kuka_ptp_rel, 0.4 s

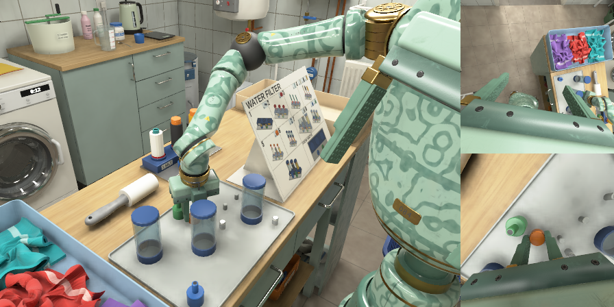R joints 79 45 -110 85 -125 75 -63, 466 -319 26, -1 -12 -99, -100 3 1, 30. L joints 123 46 -93 113 127 -103 109, 466 177 443, 41 -7 -91, 13 -98 13, 110. Torso joints 418. Base. Camera 670 315 598, -37 -78 -51, -91 41 3

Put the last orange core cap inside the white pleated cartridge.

R: PTP_REL {A1 6.66, A2 4.71, A3 -0.13, A4 5.72, A5 0.94, A6 5.95, A7 -2.15}
R: GRIP(23.9)
L: PTP_REL {A1 0.02, A2 -0.03, A3 -0.01, A4 0.02, A5 0.01, A6 -0.01, A7 0.05}
